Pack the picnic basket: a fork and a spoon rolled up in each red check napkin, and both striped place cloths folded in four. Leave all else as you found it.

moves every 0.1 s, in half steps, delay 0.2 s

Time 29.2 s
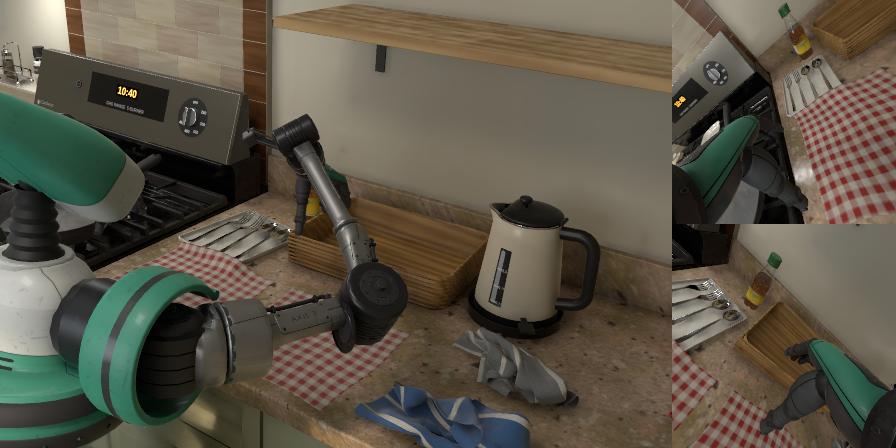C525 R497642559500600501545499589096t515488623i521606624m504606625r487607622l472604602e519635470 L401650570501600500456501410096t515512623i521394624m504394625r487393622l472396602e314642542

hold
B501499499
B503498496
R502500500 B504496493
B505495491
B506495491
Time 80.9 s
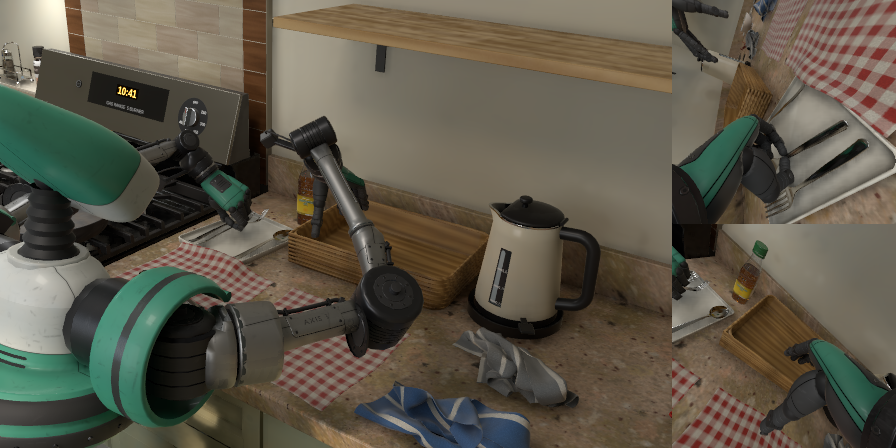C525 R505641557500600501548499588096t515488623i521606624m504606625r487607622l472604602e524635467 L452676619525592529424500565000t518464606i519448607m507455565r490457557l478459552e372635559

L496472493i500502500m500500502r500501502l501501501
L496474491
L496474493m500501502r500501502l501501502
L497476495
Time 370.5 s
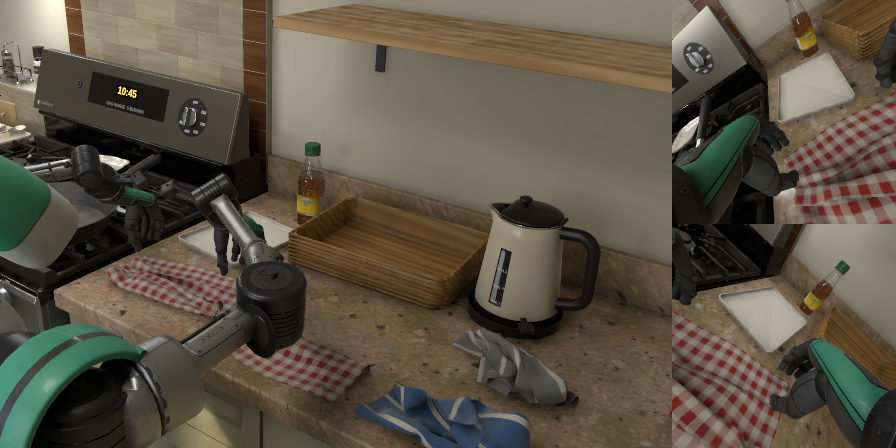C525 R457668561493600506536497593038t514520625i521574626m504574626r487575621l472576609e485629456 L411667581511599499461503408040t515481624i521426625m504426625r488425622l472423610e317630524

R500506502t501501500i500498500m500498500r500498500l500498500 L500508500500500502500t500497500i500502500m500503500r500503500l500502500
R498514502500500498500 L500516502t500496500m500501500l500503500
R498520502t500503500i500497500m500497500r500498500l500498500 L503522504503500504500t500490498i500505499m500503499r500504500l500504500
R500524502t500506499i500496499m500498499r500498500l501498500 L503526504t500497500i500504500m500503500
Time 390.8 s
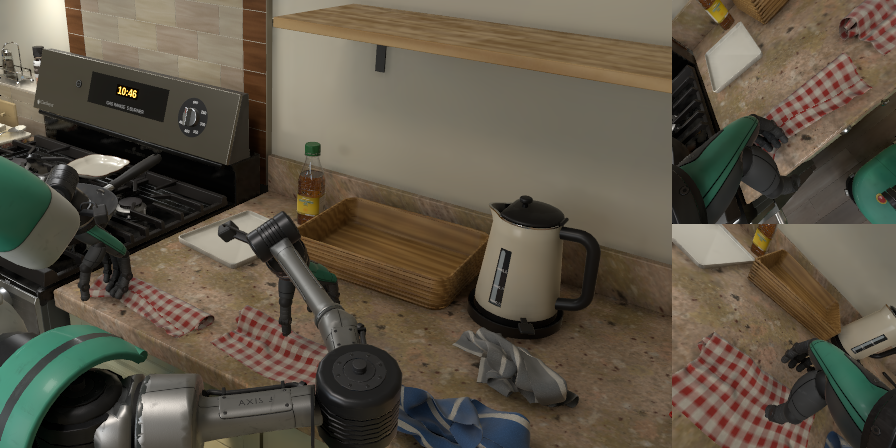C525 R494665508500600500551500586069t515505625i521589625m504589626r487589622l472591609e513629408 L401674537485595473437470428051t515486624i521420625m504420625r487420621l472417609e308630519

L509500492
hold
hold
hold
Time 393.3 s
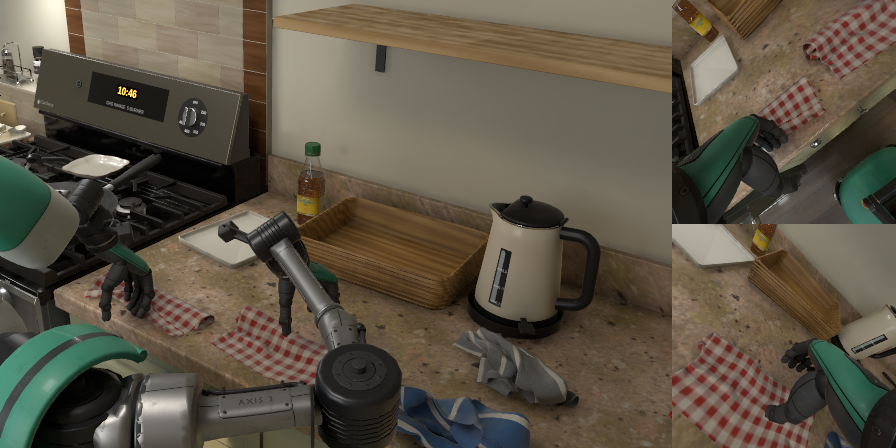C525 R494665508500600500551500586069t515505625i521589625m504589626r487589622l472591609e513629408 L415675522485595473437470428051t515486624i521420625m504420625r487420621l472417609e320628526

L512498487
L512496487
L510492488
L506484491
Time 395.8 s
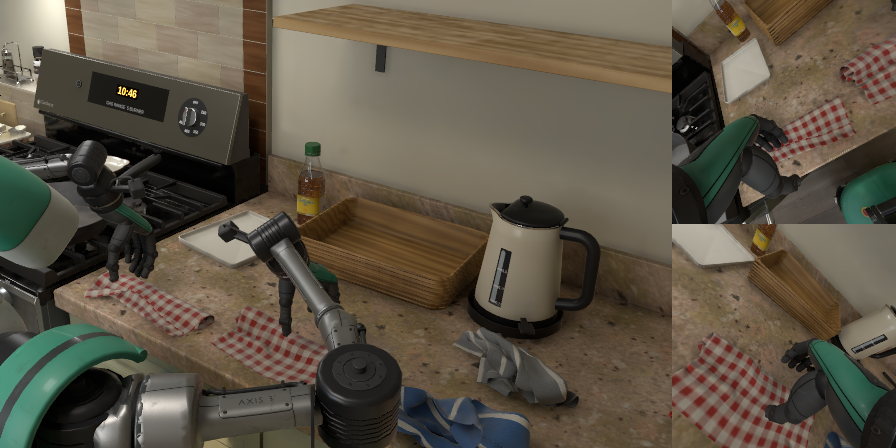C525 R494665508500600500551500586069t515505625i521589625m504589626r487589622l472591609e513629408 L414661534492595471450471418051t515486624i521420625m504420625r487420621l472417609e322624526

L477504515502468500500
L477504515502468500500
L477504515502466498500
L476504513504466497500
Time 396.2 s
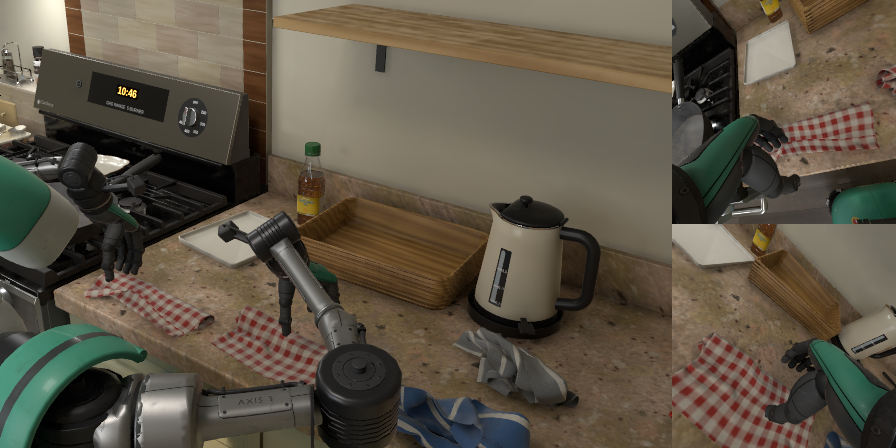C525 R494665508500600500551500586069t515505625i521589625m504589626r487589622l472591609e513629408 L410662537500596472471473408051t515486624i521420625m504420625r487420621l472417609e318625524

L476504513504466497500
L477504515502466498500e491496494
L477504515502468500500
L480506512502472500500
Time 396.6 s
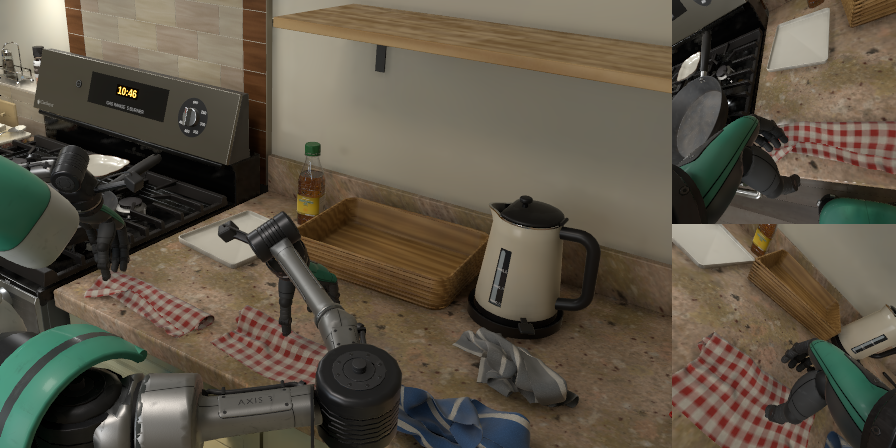C525 R494665508500600500551500586069t515505625i521589625m504589626r487589622l472591609e513629408 L405663541510596475495475403051t515486624i521420625m504420625r487420621l472417609e314626523

L482510510502476500500
L485516507502484500500
L491520504
L495524503
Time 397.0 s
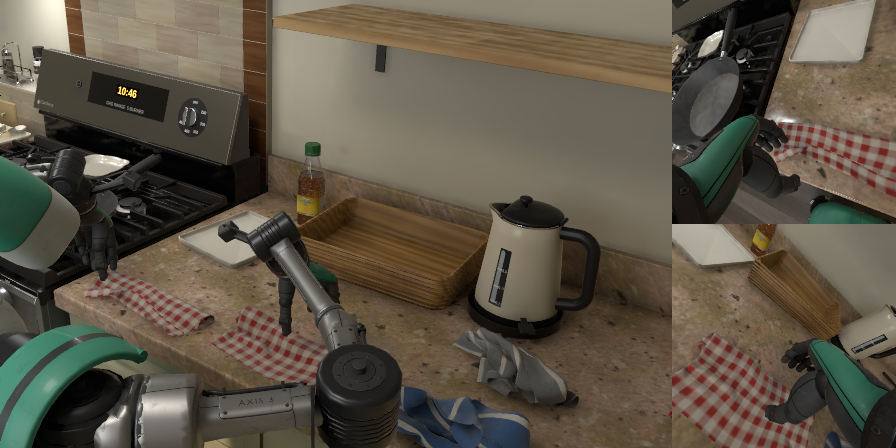C525 R494665508500600500551500586069t515505625i521589625m504589626r487589622l472591609e513629408 L401665544515596478514476404051t515486624i521420625m504420625r487420621l472417609e312626522

L496524501
L498520498
L502516498
L504514497
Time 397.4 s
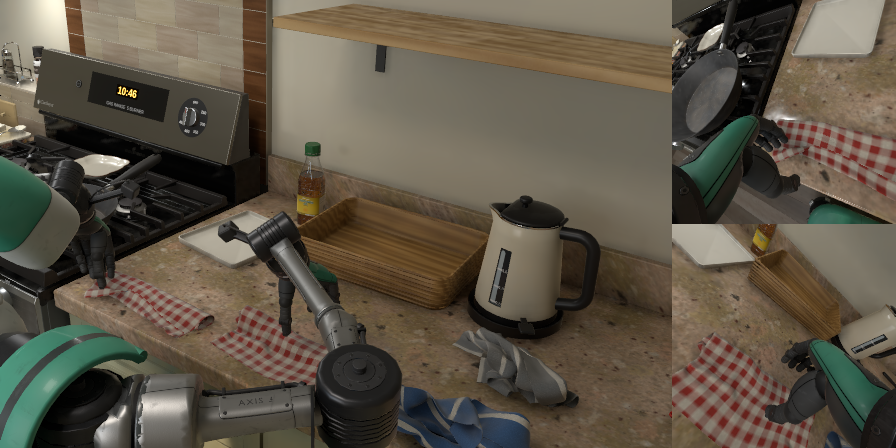C525 R494665508500600500551500586069t515505625i521589625m504589626r487589622l472591609e513629408 L400670544515596479515476404051t515486624i521420625m504420625r487420621l472417609e311627521

L505514495
L509510494
L511504496
L513500495
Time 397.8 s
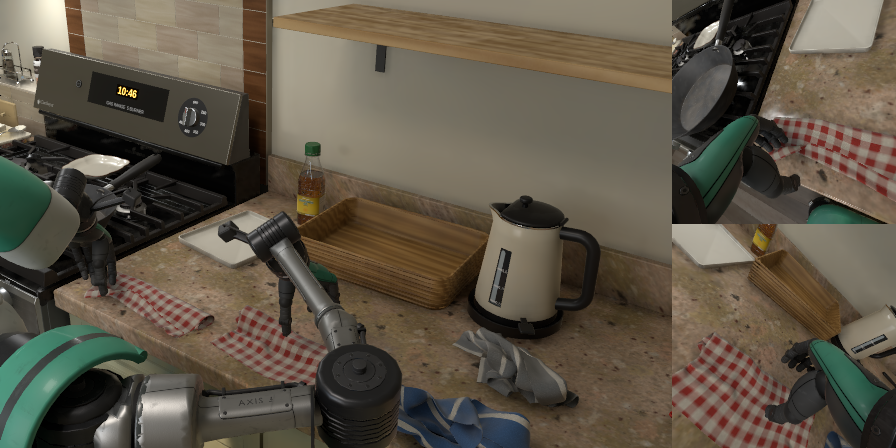C525 R494665508500600500551500586069t515505625i521589625m504589626r487589622l472591609e513629408 L401673544515596479515476404051t515486624i521420625m504420625r487420621l472417609e311628521

L513500493
L513498493
L513498493
L515498493
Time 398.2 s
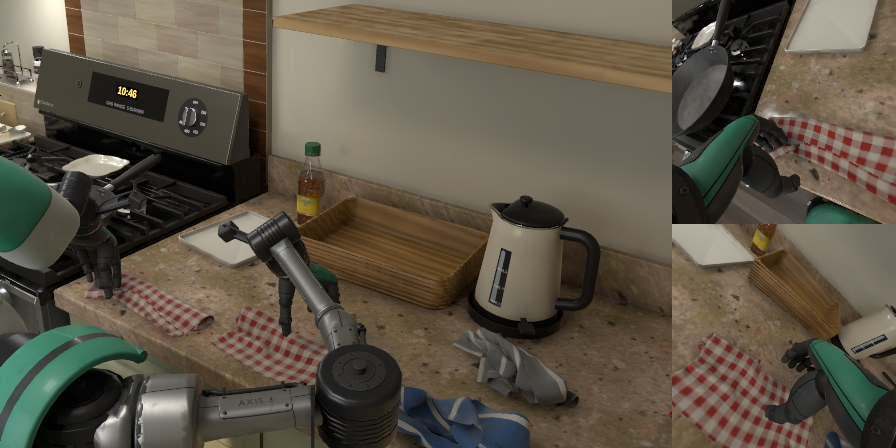C525 R494665508500600500551500586069t515505625i521589625m504589626r487589622l472591609e513629408 L403673542515597479515476404051t515486624i521420625m504420625r487420621l472417609e314628522

L515500493
L514500491
L513500491e509490504
L513498491e509490504
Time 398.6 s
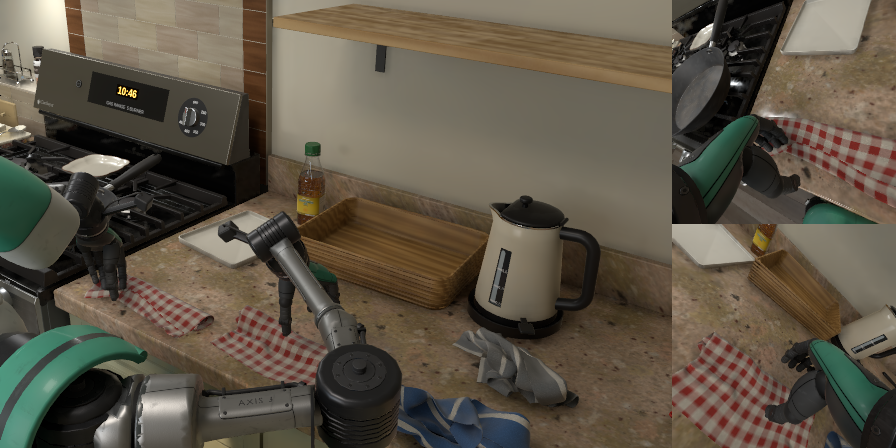C525 R494665508500600500551500586069t515505625i521589625m504589626r487589622l472591609e513629408 L406673541515597479515476404051t515486624i521420625m504420625r487420621l472417609e317628524

L515498493
L514500491
L513500491
L513500491
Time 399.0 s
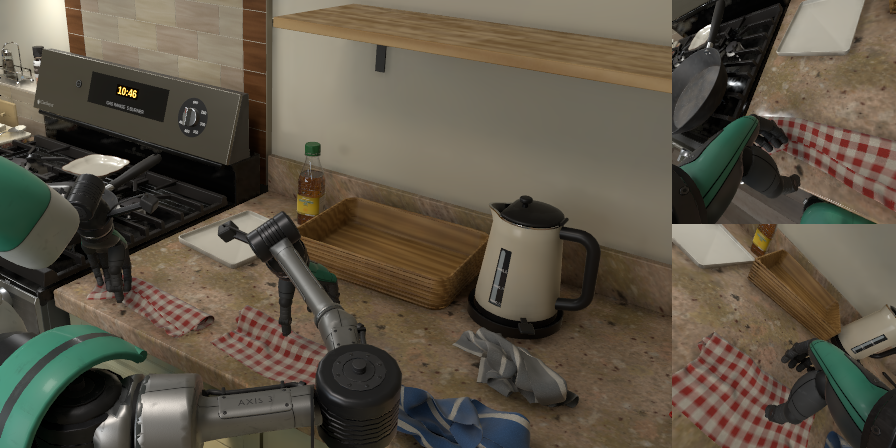C525 R494665508500600500551500586069t515505625i521589625m504589626r487589622l472591609e513629408 L409673539515597479515477404051t515486624i521420625m504420625r487420621l472417609e319627525

L513500491
L513500491
L513500491
L512502489
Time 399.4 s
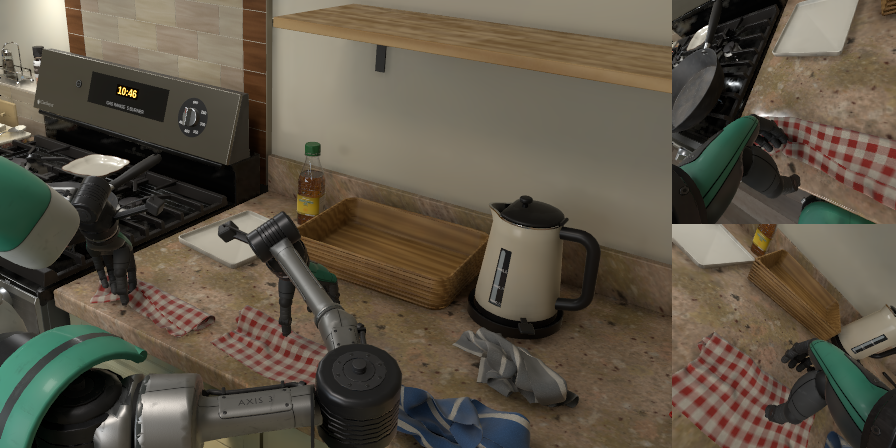C525 R494665508500600500551500586069t515505625i521589625m504589626r487589622l472591609e513629408 L412673537515597479515477404052t515486624i521420625m504420625r487420621l472417609e322627526

L512502489
L512500489
L512500489
L512502489
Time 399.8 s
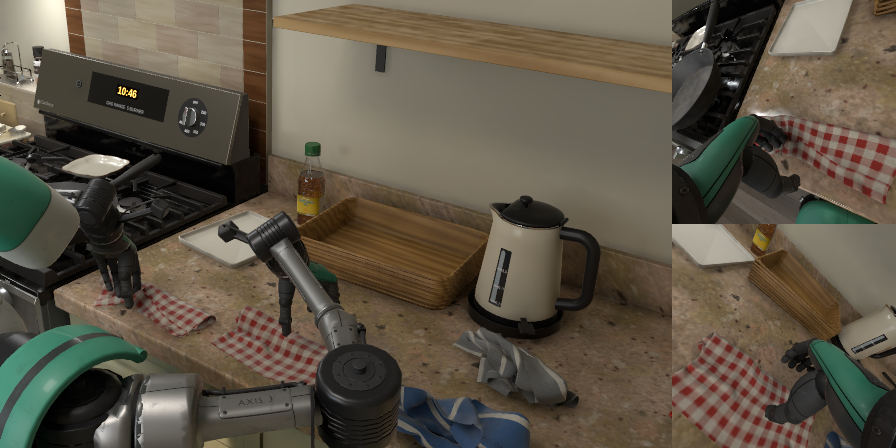C525 R494665508500600500551500586069t515505625i521589625m504589626r487589622l472591609e513629408 L415674535515597479515477404052t515486624i521420625m504420625r487420621l472417609e325627527

L512502489
L510500490
L512502489
L512502489
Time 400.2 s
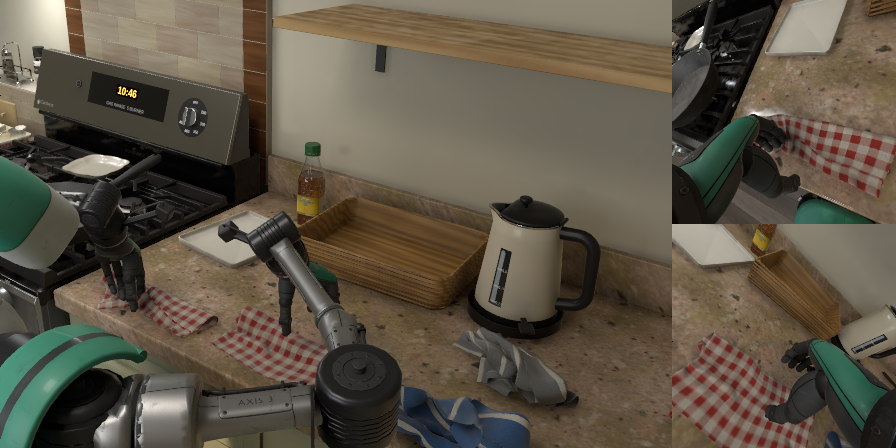C525 R494665508500600500551500586069t515505625i521589625m504589626r487589622l472591609e513629408 L417674533515597479515477404052t515486624i521420625m504420625r487420621l472417609e328627528

L510502490
L510502490
L510502490
L509500492
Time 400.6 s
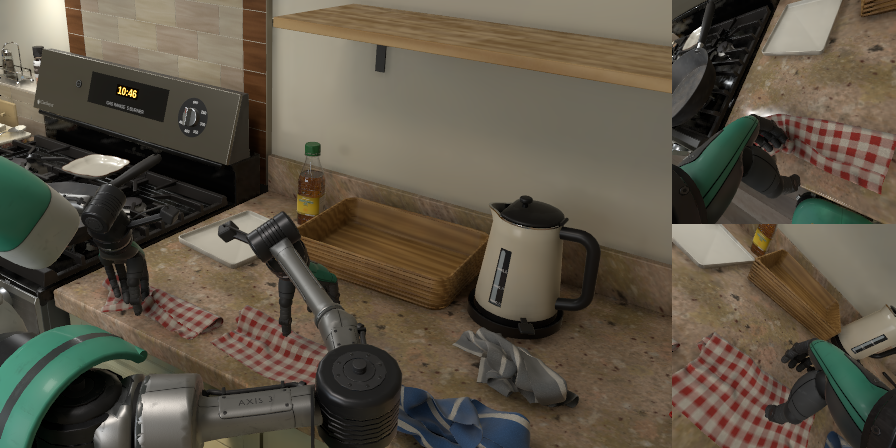C525 R494665508500600500551500586069t515505625i521589625m504589626r487589622l472591609e513629408 L420674531515597479515477404052t515486624i521420625m504420625r487420621l472417609e331627529

L507500493i500500501
hold
hold
hold
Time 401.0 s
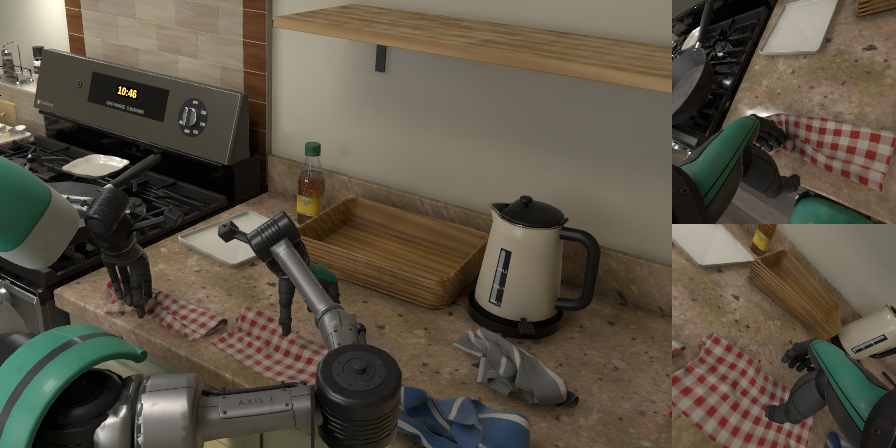C525 R494665508500600500551500586069t515505625i521589625m504589626r487589622l472591609e513629408 L421674529515597479515477404052t515486624i521420626m504420625r487420621l472417609e333627529

hold
Li500500499
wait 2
L498500498
L495500497
L493498495
L492498491
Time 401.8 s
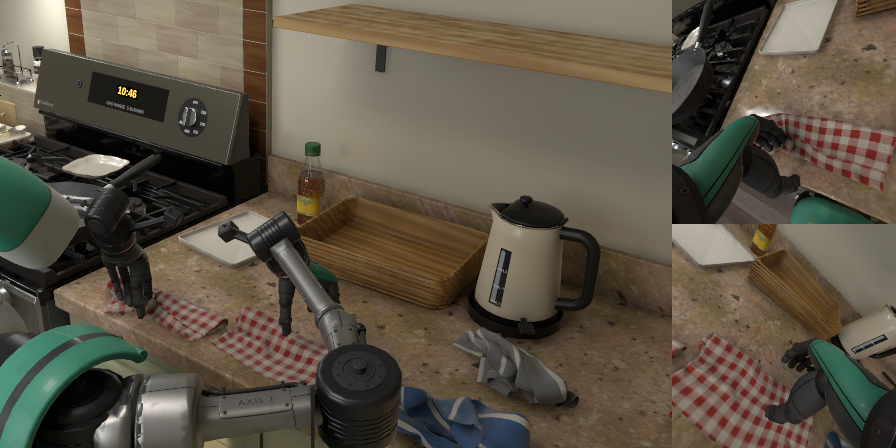C525 R494665508500600500551500586069t515505625i521589625m504589626r487589622l472591609e513629408 L421675529515597479515477404052t515486624i521420625m504420625r487420621l472417609e333627529

L492498489
L492500489
L490500492
L490500490
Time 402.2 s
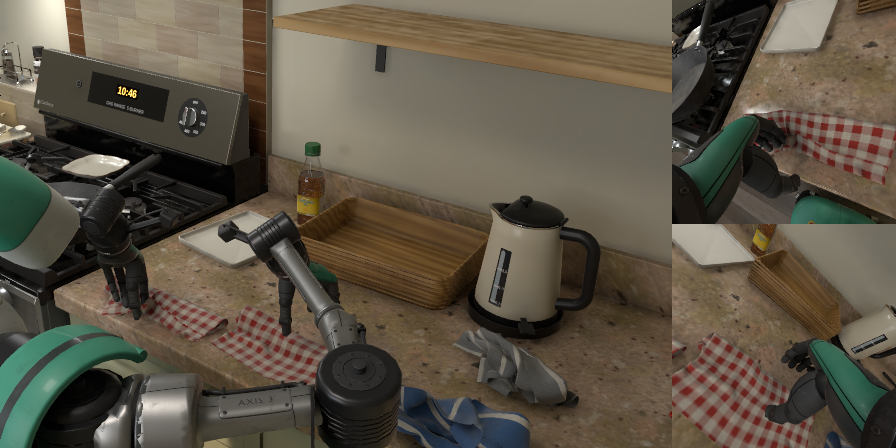C525 R494665508500600500551500586069t515505625i521589625m504589626r487589622l472591609e513629408 L420674527515597479515477404052t515486624i521420625m504420625r487420621l472417609e332627529

L490498490e493494497
L490494492e493494497
L491488496e489490496
L492484500t500501500i500499500m500499500r500499500l500499500e489490496
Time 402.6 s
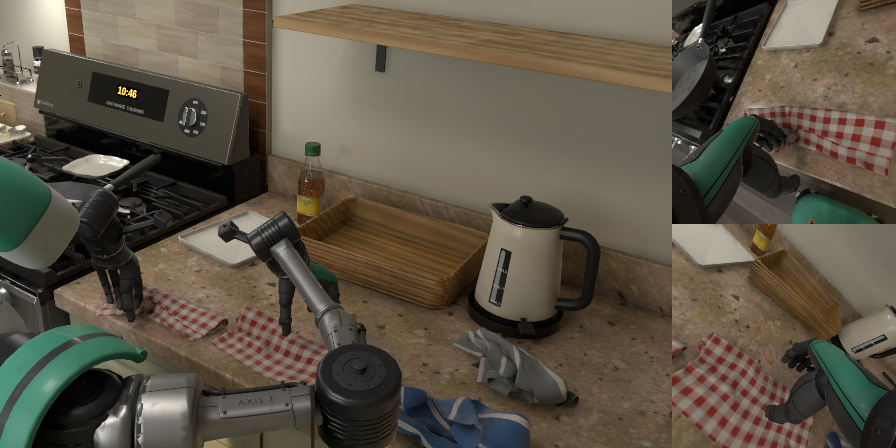C525 R494665508500600500551500586069t515505625i521589625m504589626r487589622l472591609e513629408 L418674526515597479515477404052t515486624i521420625m504420625r487420621l472417609e330626529

L497482505502506500500e493494497
L504486509504514501500t500503500i500498500m500498500r500497500l500498500
L511486516507522503500m500498500
L516486519509528504500t500503500i500497500m500497500r500497500l501498500
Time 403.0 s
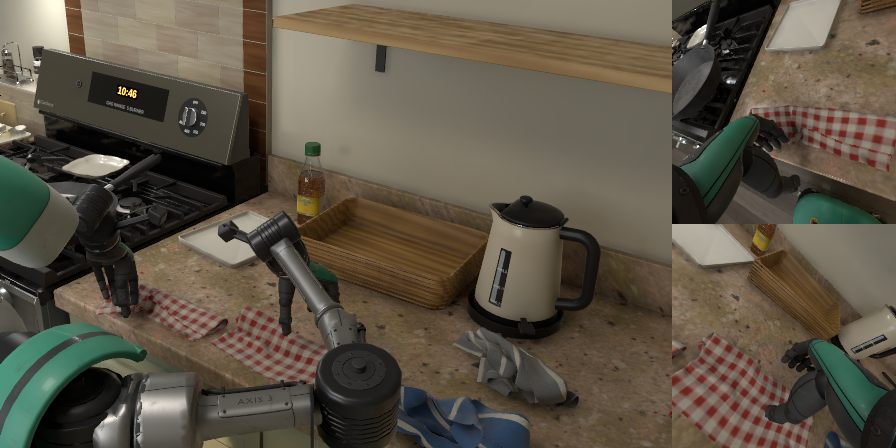C525 R494665508500600500551500586069t515505625i521589625m504589626r487589622l472591609e513629408 L416672525515597479513477404053t515487624i521419625m504419625r487419621l472416609e328625528

L518488519511532504500r500498500
L518490519511532504500t500503500i500497500m500497500r500497500l500498500
L518490519511532504500l500500501
L516490519511530502500t500503500i500498500m500497500r500498500l500497500
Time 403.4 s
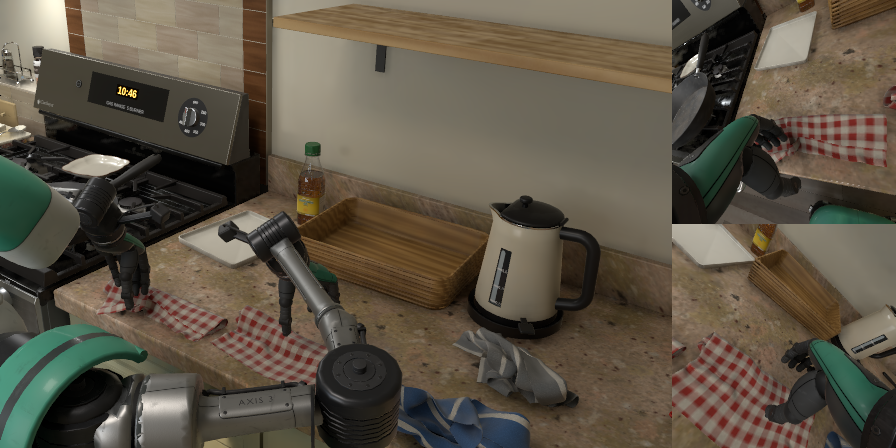C525 R494665508500600500551500586069t515505625i521589625m504589626r487589622l472591609e513629408 L419669529509598483495483402059t515490624i521416625m504416625r487416621l473414609e329624528

L516488519511530502500t500503500i500497500m500497500r500497500l500497500
L518488519511530504500
L518488519511530504500t500503500i500497500m500497500r500497500l500498499
L516490517509528502500t500503500i500497500r500498500l500498499e498492498
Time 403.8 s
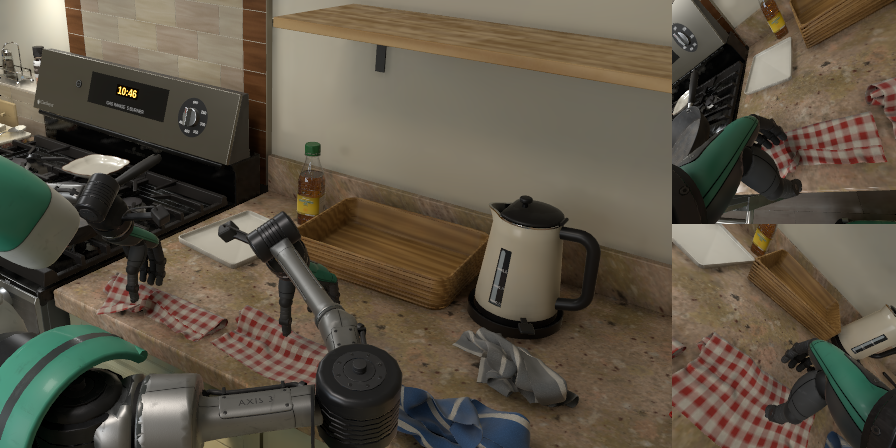C525 R494665508500600500551500586069t515505625i521589625m504589626r487589622l472591609e513629408 L423666534502600490470491405066t515493624i521413625m504413625r487412622l472410609e329624528

L511494512506522501500i500498500r500498500
L506494509506514501500
L503498504
L502498500500502500500
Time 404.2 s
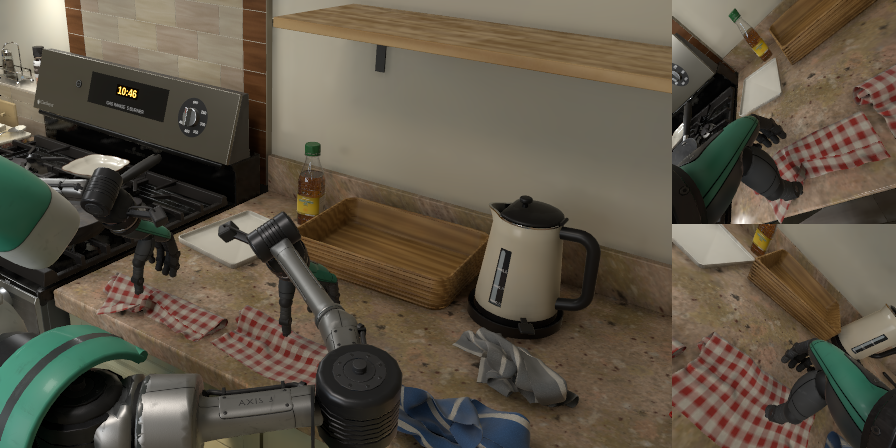C525 R494665508500600500551500586069t515505625i521589625m504589626r487589622l472591609e513629408 L426665537499600496454496411071t515496624i521410625m504410625r487410622l473411609e329623528

L500500500
hold
Rt500501500i500499500 Lt500499500i500501500r500501500
R498502500500502500500t500501500 L498502500
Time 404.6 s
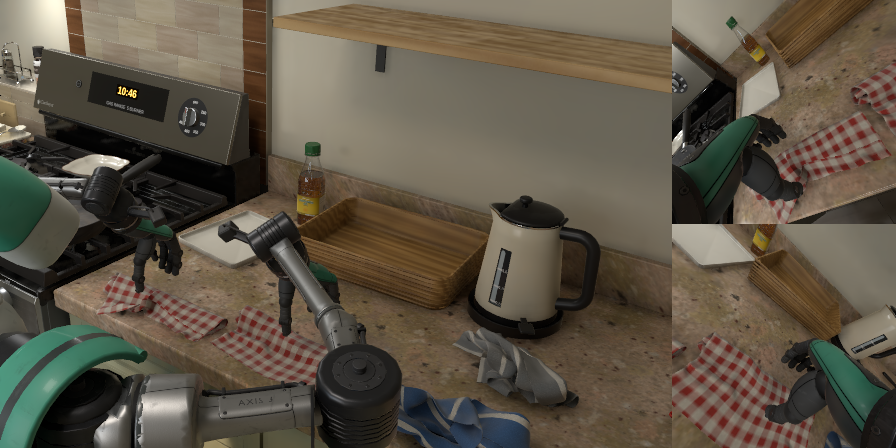C525 R494665508500600500551500586069t515505625i521589625m504589626r487589622l472591609e513629408 L426664538498600497451496413071t515496624i521410625m504410625r487409622l473411609e329623528

R496506503t500503500i500497500m500497500r500497500l500497501 L499506504502500498500t500497500i500503500m500502500r500503500l499499500
R495514505500502502500t500504500i500498500m500499500 L496514509t501496500
R493518506503502504500t501511500i500495500m500497499r500495500l500495500 L495518513501500496500t501490500i500506500m500503500r500504500l500501500
R491520508503502504500t500503500m500496500 L495520515501500496500t500499500i500501500m501500500
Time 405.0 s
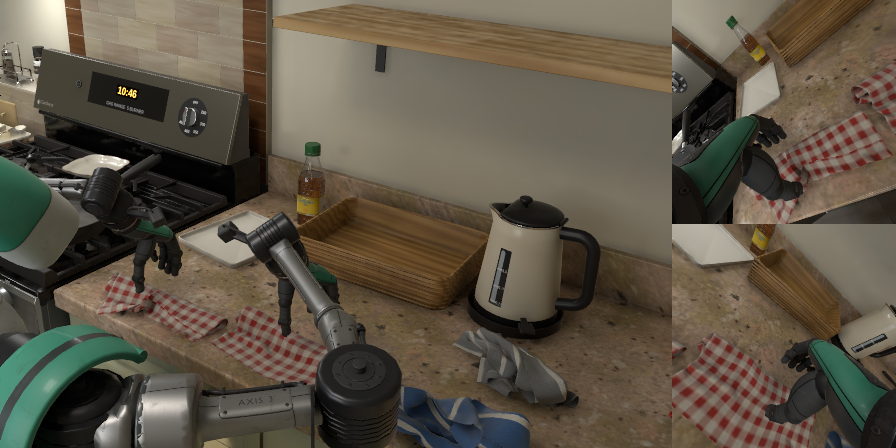C525 R493665509500600500552500585067t515506625i521588625m504588626r487589622l472591609e513629409 L426665538499600497451497413070t515495624i521411625m504410625r487410621l473411609e329623528

R491520508502504502500t500507500i500495500m500496500r500496500l500497500 L495520513501500496500t500492500i500506500m500503500r500503500l500503500
R491520506t500499500i500498500m500498500 L495520513501500496500t500501500i500501500m500503500r500502500l500501500
R493518504500502502500t500504500i500498500m500499500l500499500 L496518509t500496500i500503500m500501500l500501500
R496516503t500498500i500499500m500498500 L497516505t500503500i500499500m500502500
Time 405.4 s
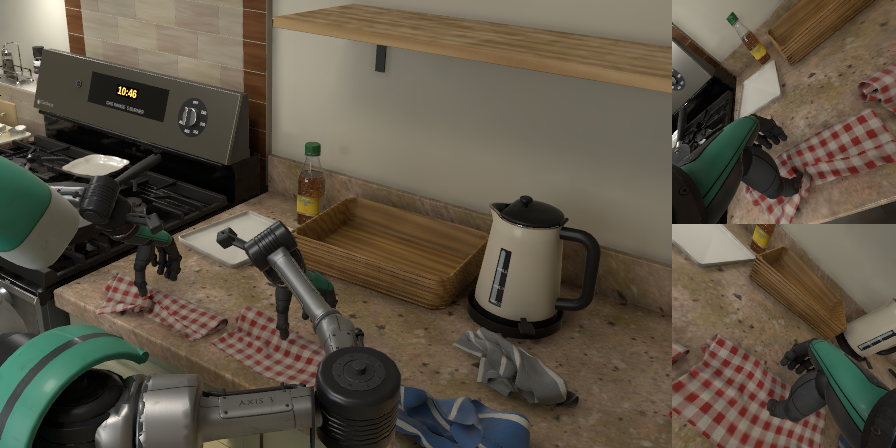C525 R492670510498600502554500584055t515513625i521583625m504584625r487584622l472585609e513631410 L425669542501600498451499413060t515489625i521415625m504413625r487414621l473413609e326626527

R500514500i500499500 L500514502t500502500
R500514500i500501500m500499500 L500514500
R500514500i500501500 L500512498
R500514500 L500512500
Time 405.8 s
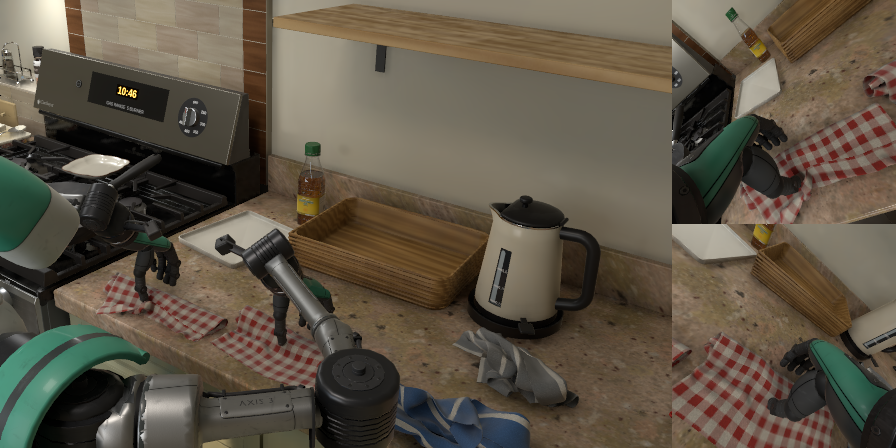C525 R491673511497600502555500584052t515514625i521581625m504582625r487582622l472584609e513632411 L425673543503600498451500413058t515489625i521417625m504416625r487416622l473414610e325628527

R500514498 L500512500
R500514498 L500514500
R500512500 L500512498
R500508500 L500508500
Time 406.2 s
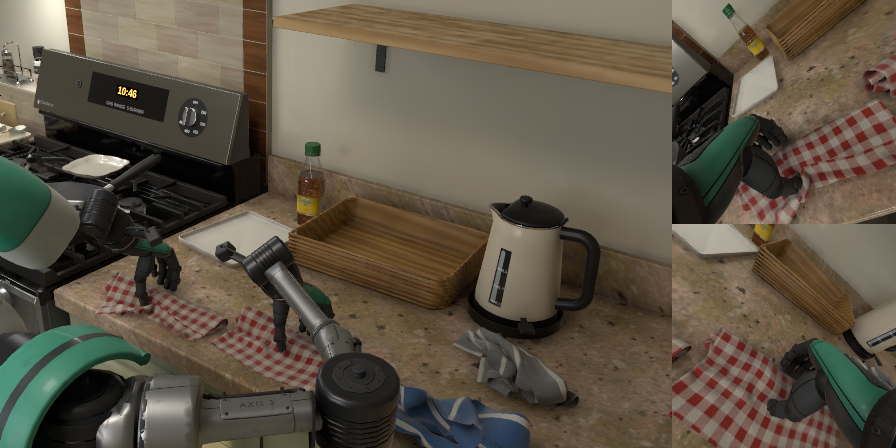C525 R491676511497600502555500584054t515513625i521582625m504581625r487582622l472584609e513634410 L425676543503600498451500413058t515489625i521417625m504416625r487416622l473414610e325629527

R500504500 L500504500
R500504498
hold
hold
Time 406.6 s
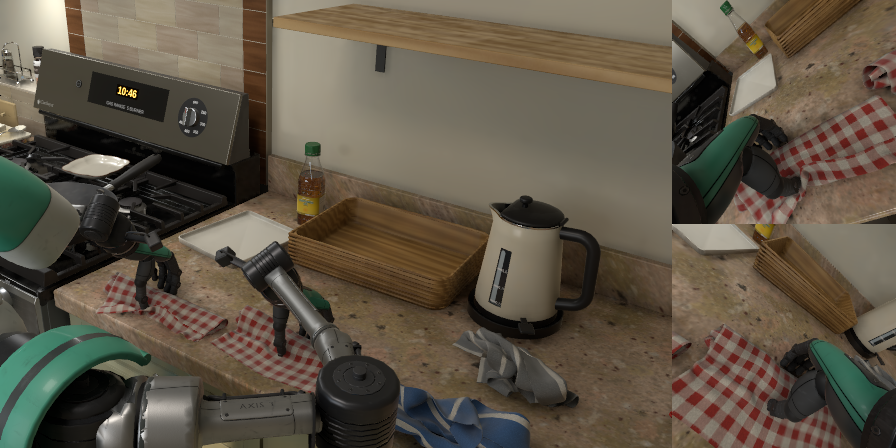C525 R491678511497600502555500584054t515513625i521582625m504581625r487582622l472584609e513634410 L425678543503600498451500413058t515490625i521417625m504416625r487416622l473414610e325629527

hold
hold
L500502500t500501500
hold
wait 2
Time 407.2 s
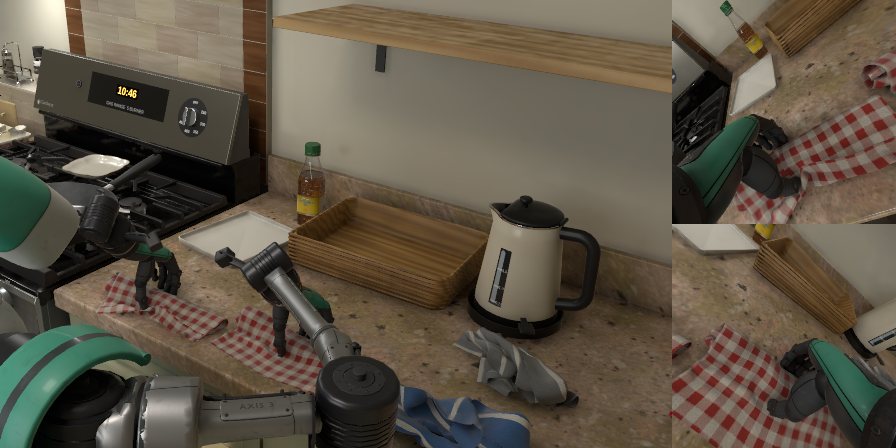C525 R491678511498600502555499584054t515513625i521582625m504582625r487582622l472584609e513634410 L425678543503600498451500413058t515490625i521417625m504416625r487416622l473414610e325630527

hold
Rt500501500r500498500l500498500 Lt500500499i500501500r500503500l500502500
Rt500505499i500497500m500499500r500494500l500494500 Lt500495500i500503500m500501500r500506500l500506500
Rt500508499i500496500m500498500 Lt500492500i500504500m500502500r500506500
Rt500509499i500495500m500497500r500496500l500496500 L500500498t501490500i500505500m500504500r500504500l500504500
Rt500508499i500495499m500496500r500497500l500497500 Lt501491499i500505500m500505500r500503500l500502500
Rt500507499i500495499m500495500r500497500l500497500 Lt500493499i500505500m500505500r500504500l500503500
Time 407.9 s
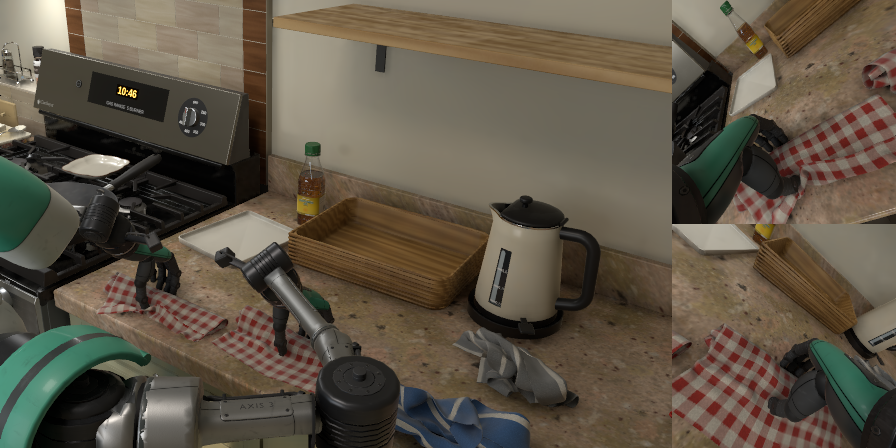C525 R491678511498600502554499584048t515517624i521579625m504581625r487577622l472579609e513634410 L425678543503600499451500413054t515486624i521419625m504416625r487421622l473420610e325630527

Ri500496500m500494500r500496500l500497500 Li500505500m500505500r500505500l500504500
R499502496t500504500i500497500m500495500l500497500 Lt500498500m500504500r500505500l500505500
R497502496t500503500i500497500m500495500r500497500l500497500 Lt500498500i500503500m500504500r500505500l500504500
Rt500504500i500496500m500495500r500497500l500496500 L500500498r500505500l500504500
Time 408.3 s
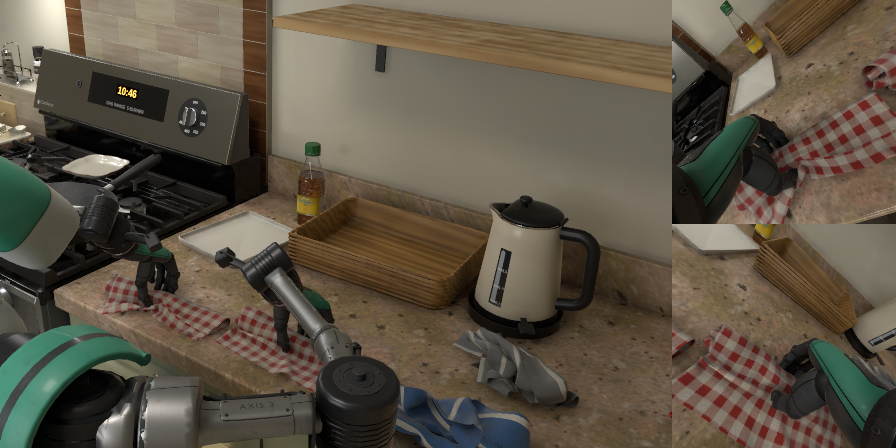C525 R491678511498600502554499584035t515526623i521573625m504578625r487573622l472575609e513634410 L425678543503600498451500413039t515478624i521425625m504422625r487425622l473423610e325630527

R498502498r500497500 Lt500499500m500502500
Rt500503500i500497500m500496500r500496500l501497500 Lt500498500i500502500m500502500r500503500l500503500
R500502498t500503500i500497500m500496500r500496500l501497500
R500502498t500503500m500496500l500497500 Lt500496500i500502500m500502500r500502500
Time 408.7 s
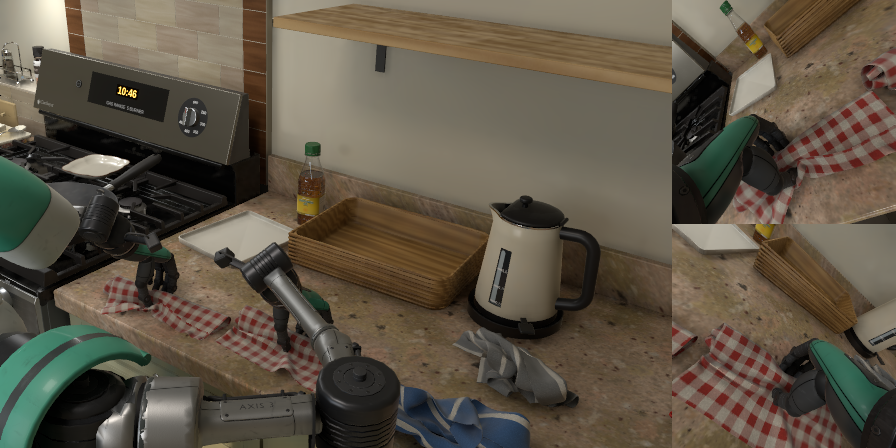C525 R491678511497600502555500584027t515529623i521569625m504573625r487570622l472571609e513634410 L425678543503600498451500413035t515477624i521428625m504426625r487430622l472428610e325630527

R499502496t500504499i500497499m500496500r500497500l500497500 L500500498t500492499i500504499m500503500r500503500l500501500
Rt500504499i500497499m500496500r500497500l500497500 Lt500492499i500505499m500503500l500502500
Rt500504499i500497499r500497500l500497500 L498502498t501492498i500505499m500503499r500503500
R498502498i500498500m500498500 Li500505499m500503499l500502500
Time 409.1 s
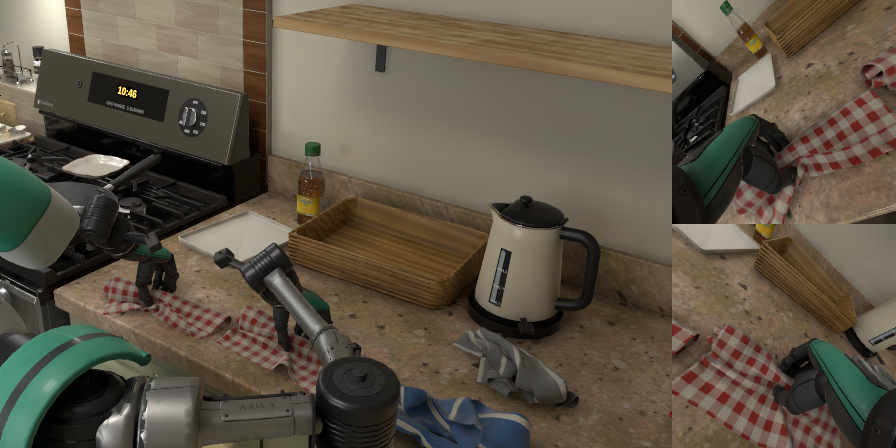C525 R491678510497600502554500584020t515533623i521566625m504569624r487566622l472568609e513634410 L425678543503600498451500413031t515475624i521430625m504428625r487432622l472430610e325630527

Ri500498500m500498500r500498500 Lt501493499r500503500
Rt500502500l500499500
Ri500498500m500498500r500498500l500499500 L500500498
R500500498t500502500m500498500l500498500 Li500505499m500502500l500501500
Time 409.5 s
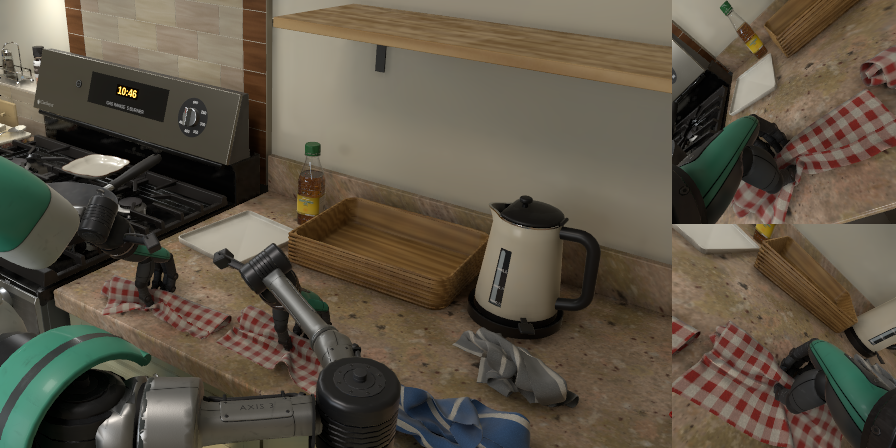C525 R490678510497600502555500584014t516536622i521563624m504566624r487563622l472565609e513634410 L424678542503600498451500413027t516473623i521431625m504430625r487433622l472432610e324630527

Ri500498500m500498500r500498500 Lt500493498r500503499
Rt500502500m500498500 Li500506499m500502500l500501500
Ri500498500m500498500r500498500l500499500 Lm500502500
R498500500t500502499m500498500l500498500
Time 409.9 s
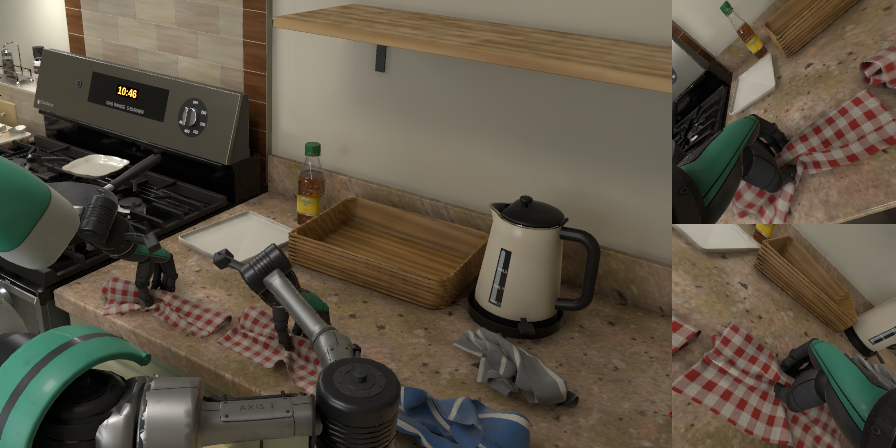C525 R490678510497600502555500584010t516537622i521561624m504564624r487562622l472563609e513634409 L424678542503600498451500413026t516472624i521431625m504431625r487434622l472433610e324630527

Rt500503499i500498500m500498500r500498499 Lt500495500m500501500r500502500l500501500
Lm500501500
Rr500498500 Lt500495499i500504500l500502500
Rt500500501l500499500 Lt500494499i500505500m500502500r500502500
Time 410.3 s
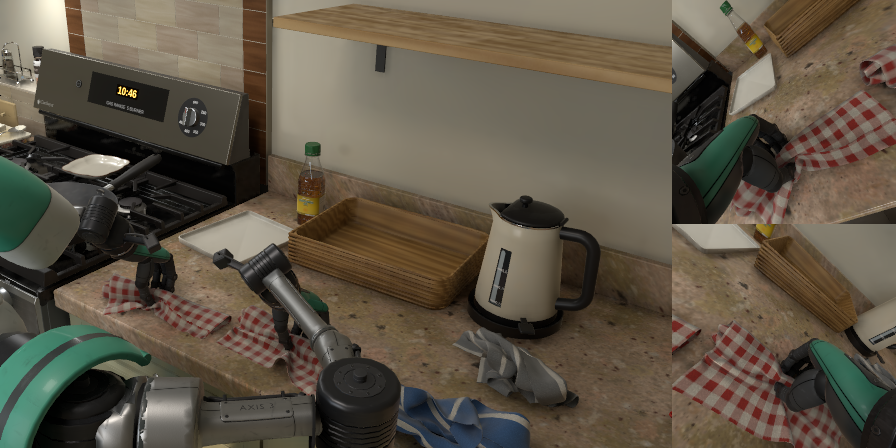C525 R490678510497600502555500584007t516539622i521560624m504563624r487560622l472561609e513634409 L424678542503600498451500413021t516469623i521434625m504433625r487436622l472434610e324630527

Rt500499501 Lr500503500l500502500
Rt500498501i500501500m500499501r500499500 Lm500503500
Rt500497501r500498500l500499500 Lr500503500l500502500
Lt500495499
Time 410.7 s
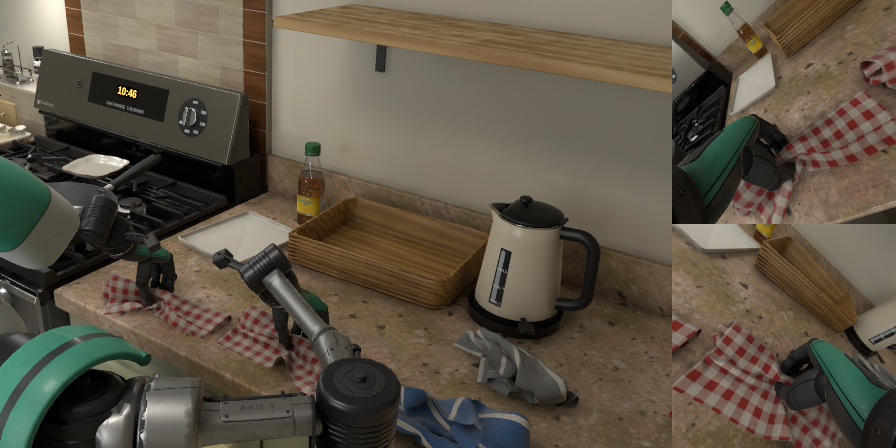C525 R490678510497600502555500584006t516539623i521559624m504562624r487558622l472560609e513634409 L424678542503600498451500413020t516469624i521435625m504434625r487437622l472436610e324630527

R500502500t499497501i500500501l501499500 Lt500497499r500503499l501502500
Ri500500501 Lt500498500i500503500
Rt500501500i500499500l500499500 Lt500495499i500504499
Rt500505499i500497499m500498500r500499499l500499500 Lt500493499i500504499m500501500
